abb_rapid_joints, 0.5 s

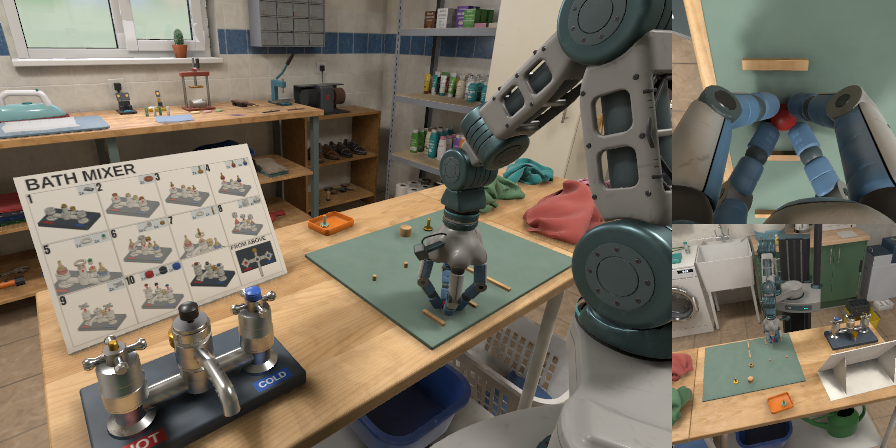R joints 44 -51 15 131 0 34 32, 470 -82 28, 0 0 -100, 90 -43 0, 19, tips 0 -19 159, 18 0 159, 0 19 159, -19 0 159. Torso joints 571. Base. Camera -80 326 478, 87 -28 -41, -30 -95 2
MoveAbsJ [44.3,-50.9,15.2,130.5,-0.1,34.4,32.3], vmax, fine, tool0;
g_MoveTo 18.8;
Set_thumb [0.0,-18.7,159.3];
Set_index [18.1,0.0,158.9];
Set_middle [0.0,19.0,158.8];
Set_ring [-19.4,0.0,159.0];
Set_torso [570.6];
Set_base [0.0,0.0,0.0];

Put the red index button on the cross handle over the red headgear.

MoveAbsJ [44.3,-50.9,15.4,130.5,0.0,34.0,32.3], vmax, fine, tool0;
g_MoveTo 1.7;
Set_thumb [0.0,-9.6,153.2];
Set_index [3.9,0.0,150.5];
Set_middle [0.0,3.0,150.3];
Set_ring [-5.3,0.0,150.5];
